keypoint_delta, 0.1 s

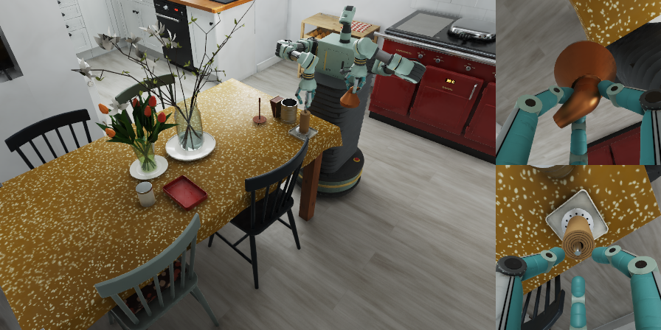R 298 997 1704, 1 100 0, 94 -1 -35, 38, tips 0 -27 147, 23 13 147, -24 13 147. L 549 921 1697, 0 100 0, -69 0 72, 22, tips 0 34 145, 11 -6 146, -9 -5 145. Base. Camera 1205, -2 65 76, 100 2 0

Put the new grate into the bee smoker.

R499521500522500492477501508t500513500i489494500m511494500 L500500500511500489490500510t500470485i473525474m523517482 B500500500
